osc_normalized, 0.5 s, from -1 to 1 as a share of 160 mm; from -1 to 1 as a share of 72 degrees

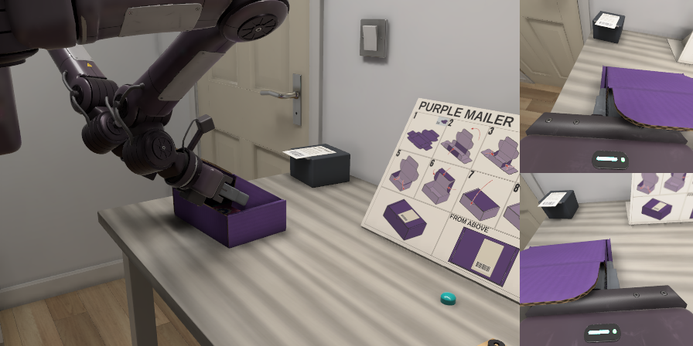R 501 -95 930, 82 -8 -56, -10 -99 -1, 2. L 519 97 930, 83 -8 -56, -9 -100 1, 2. Base. Camera -92 -834 1269, 63 72 -30, 75 -66 -2

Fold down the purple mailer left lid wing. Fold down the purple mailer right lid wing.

[0.000, 0.000, 0.000, 0.000, 0.000, 0.000, 1.00, -0.001, 0.001, 0.009, -0.003, -0.001, 0.000, 1.00, 0.000, 0.000, 0.000]
